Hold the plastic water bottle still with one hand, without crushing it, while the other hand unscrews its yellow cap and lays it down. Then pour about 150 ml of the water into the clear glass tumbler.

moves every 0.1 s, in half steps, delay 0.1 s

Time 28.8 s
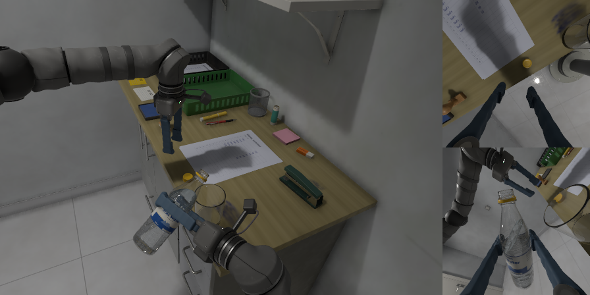C538 R479625357428510569547580537052e542623230 L474628418500600500475500403050e403560374

R484536494477500528500
R492520497479500524500
R497512498481500521500
R498506499486500517500
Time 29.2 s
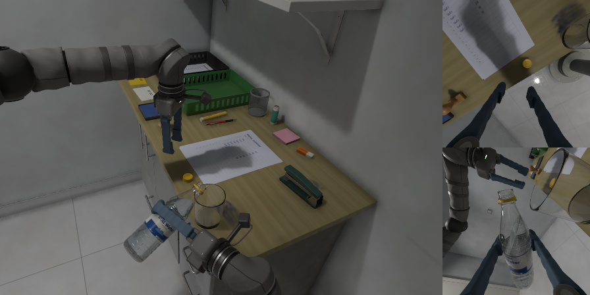C538 R477630356427508567534590527052e538625230 L474628418500600500475500403050e403560374

R498502499489500512500
hold
R500498500497500505500
hold
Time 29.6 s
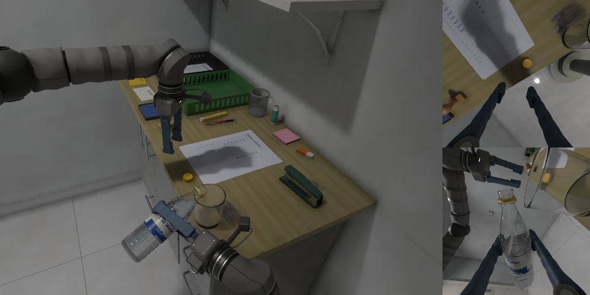C538 R477631356426507567530592524052e537625230 L474628418500600500475500403050e403560374

hold
hold
R500494500495500504500
R500490500492500509500
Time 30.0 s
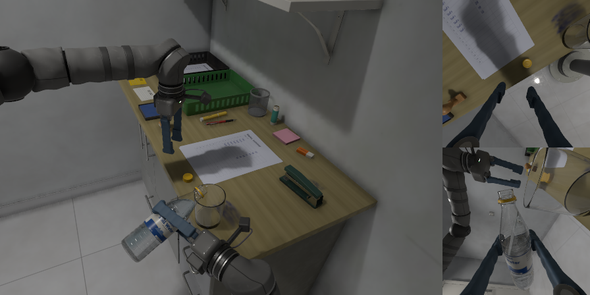C538 R477630356426506567529593523052e537625230 L474628418500600500475500403050e403560374

R498486499488500514500
R498484499486500517500
R498480499485500519500
R498478499484500521500e494504498
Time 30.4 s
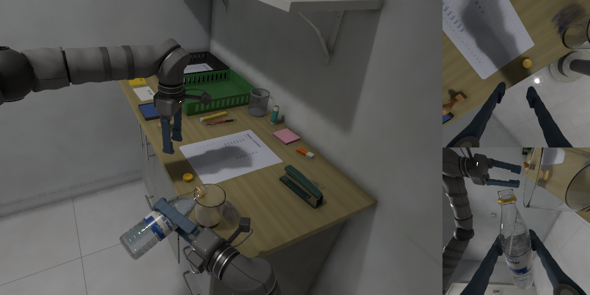C538 R477628356426505567522596517052e538625230 L474628418500600500475500403050e403560374

R498482499486500517500
R498488499489500512500
R500492500494500508500
R500492500496500507500
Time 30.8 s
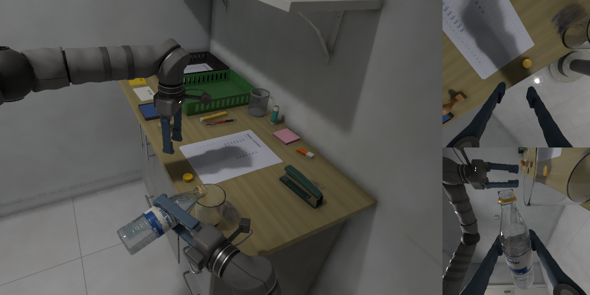C538 R477626356425503566514598511052e537625230 L474628418500600500475500403050e403560374

R500492500496500507500
R500494500496500507500
R501494498
R500496500498500503500
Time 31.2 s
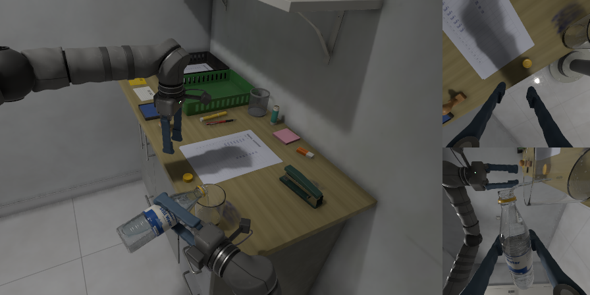C538 R477625356425502566511599509052e537626230 L474628418500600500475500403050e403560374

R500496500496500502500
hold
R500496500498500503500
R498496499498500503500
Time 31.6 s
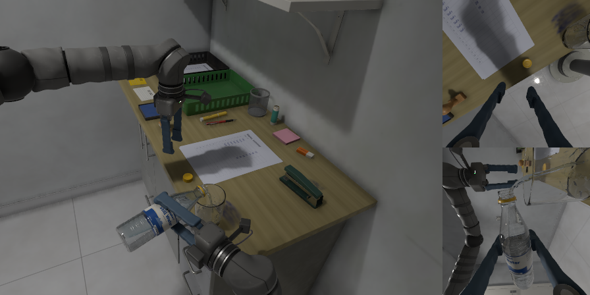C538 R477625356425502566510599508052e537625230 L474628418500600500475500403050e403560374

hold
R500496500
R500496500499500502500
R501496498498500503500
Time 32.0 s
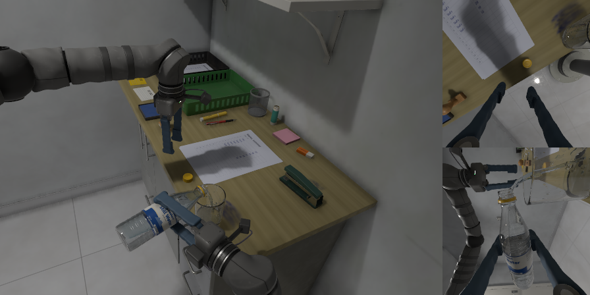C538 R477624356425502566509599507052e537625230 L474628418500600500475500403050e403560374

hold
R500496500
hold
R500496500498500503500
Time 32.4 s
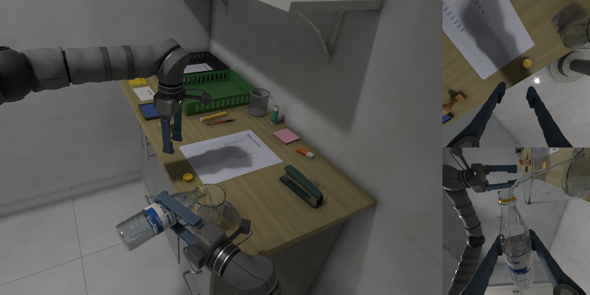C538 R477624356425502566508599507052e537626230 L474628418500600500475500403050e403560374

hold
hold
R500496500496500502500
hold
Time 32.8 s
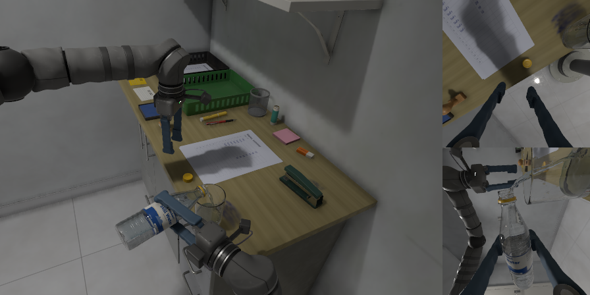C538 R477624356425501566507600506052e537626230 L474628418500600500475500403050e403560374

hold
R500498500499500502500
R500496500498500503500
hold
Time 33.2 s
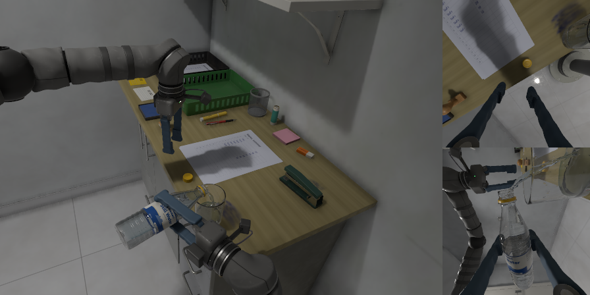C538 R477623356425501566506600505052e537625230 L474628418500600500475500403050e403560374

R500496500
R500496500499500502500
R500496500499500502500
hold
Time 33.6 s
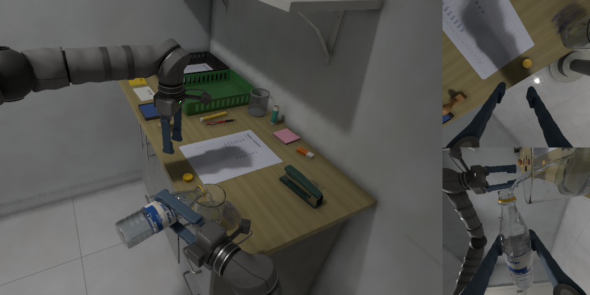C538 R477623356425501566505600504052e537625230 L474628418500600500475500403050e403560374

R500498500499500502500
hold
hold
hold
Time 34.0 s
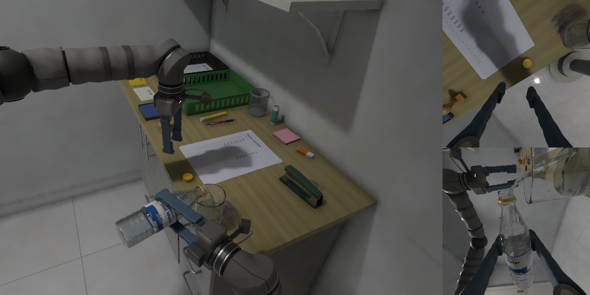C538 R477623356425501566504600504052e537625230 L474628418500600500475500403050e403560374

hold
hold
R500498500499500502500
hold
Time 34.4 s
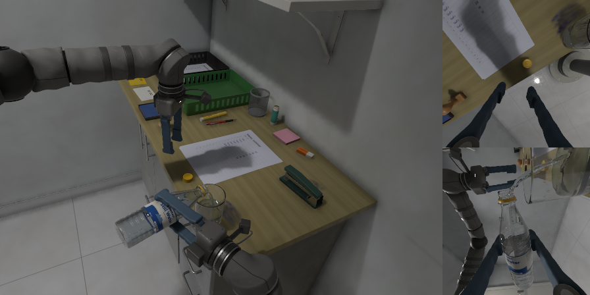C538 R477623356425501566504600504052e537625230 L474628418500600500475500403050e403560374

hold
R500498500499500502500
hold
R500496500
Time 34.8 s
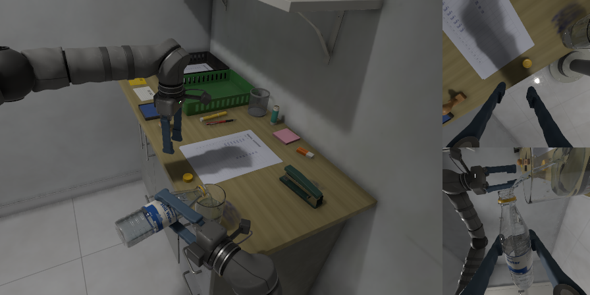C538 R477622356425501566504600503052e537625230 L474628418500600500475500403050e403560374

R500496500497500501500
hold
R500498500498500503500
hold
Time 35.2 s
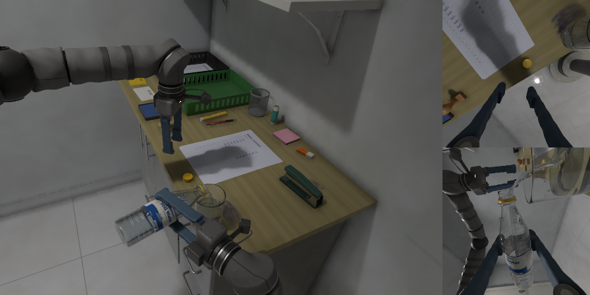C538 R477622356425501566503600502052e537625230 L474628418500600500475500403050e403560374

R500498500
R500498500499500502500
hold
hold
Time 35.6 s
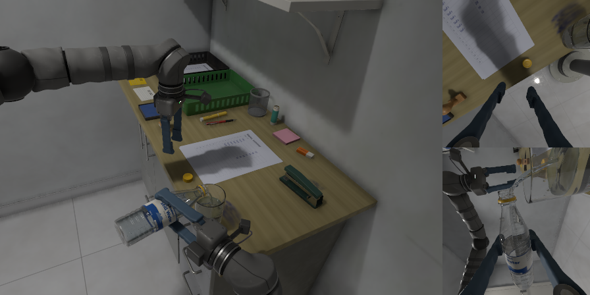C538 R477622356425500566502600502052e537625230 L474628418500600500475500403050e403560374

R500504500503500495500
R500512500507500490500
R500522500515500481500
R502530501520500473500
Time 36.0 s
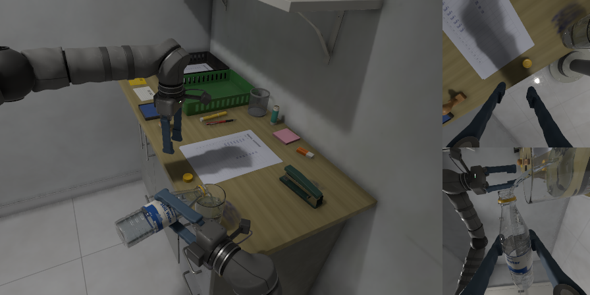C538 R477623356425501566506600505052e537625230 L474628418500600500475500403050e403560374

R502534501527500467500
R503534502528500466500
R505528503523500469500
R505522503517500478500
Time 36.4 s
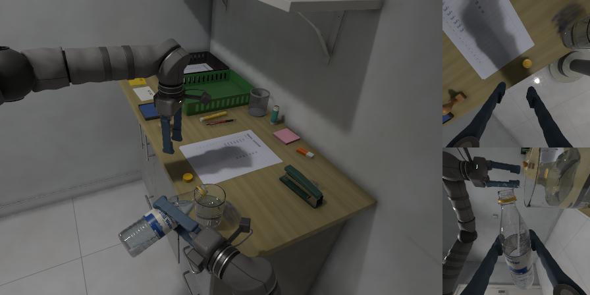C538 R477629356426505567524595519052e537625230 L474628418500600500475500403050e403560374

hold
R502506501504500493500
hold
hold
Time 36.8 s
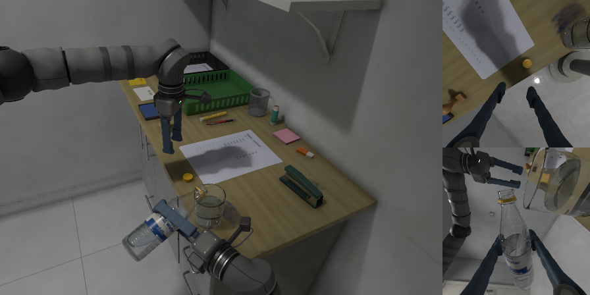C538 R477630357426507567530593523052e537625230 L474628418500600500475500403050e403560374

hold
hold
hold
hold
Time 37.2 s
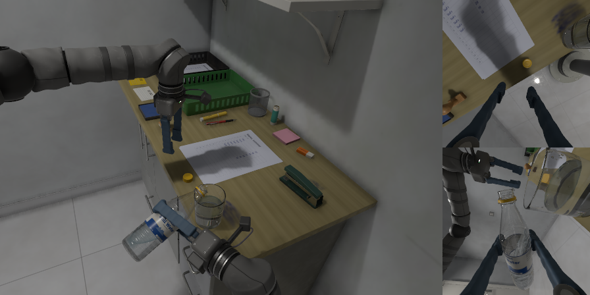C538 R477630357426507567530593523052e537625230 L474628418500600500475500403050e403560374

hold
hold
hold
hold
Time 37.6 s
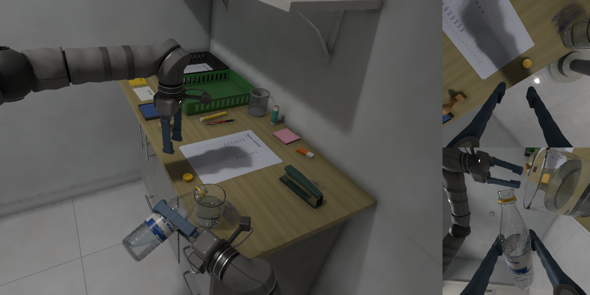C538 R477630357426507567530593523052e537625230 L474628418500600500475500403050e403560374

hold
hold
R500500500501500498500
R500498500503500495500
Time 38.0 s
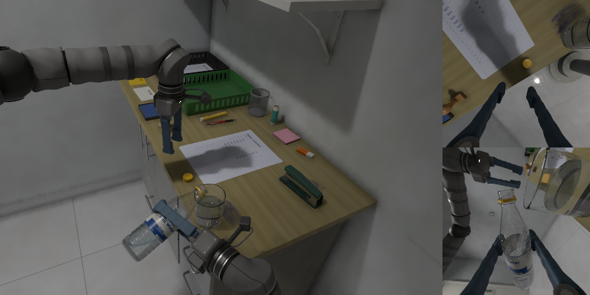C538 R477630357426507567530592524052e537625230 L474628418500600500475500403050e403560374

R500498500509500489500
R500496500514500483500
R503488499518500476500
R508476503522500471500
